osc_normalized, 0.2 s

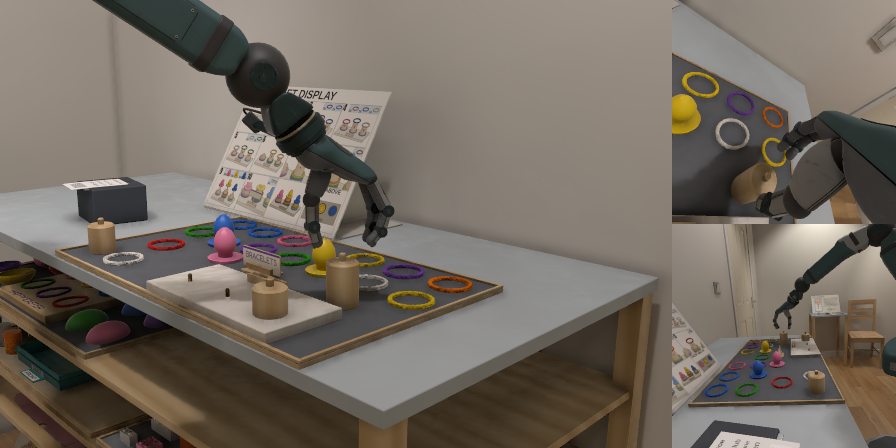R 627 144 902, 0 0 -100, 98 22 -1, 57, tips 15 11 124, 24 83 125, 6 83 125. Base. Camera 551 -781 1135, 7 97 -23, 100 -7 0

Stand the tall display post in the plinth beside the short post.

[0.006, 0.002, -0.005, 0.000, 0.000, 0.000, -0.18, 0.000, 0.000, 0.000, 0.000, 0.000, 0.000, 0.000, 0.000, 0.000, 0.000, 0.000, 0.000]
